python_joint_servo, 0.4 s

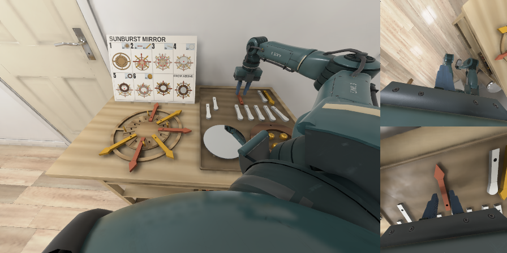R joints 114 82 -115 71 -86 89 28, 400 -614 842, 1 1 -100, -65 -76 -1, 28. L joints 135 63 -109 125 -61 96 -122, 328 247 975, -2 -1 -100, -3 -100 1, 0. Torso joints 259. Base. Head -37 46. Camera 93 -49 1189, 56 -42 -72, -61 -80 0
right.servo_j([1.985, 1.434, -2.010, 1.236, -1.501, 1.554, 0.495])
right.gripper.move(0.028)
left.servo_j([2.347, 1.103, -1.905, 2.176, -1.066, 1.682, -2.122])
left.gripper.move(0.000)
torso.move(0.259)
base.move(0.000, 0.000, 0.000)
head.move(-0.650, 0.799)

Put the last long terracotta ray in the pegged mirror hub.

right.servo_j([1.940, 1.434, -2.022, 1.238, -1.488, 1.499, 0.485])
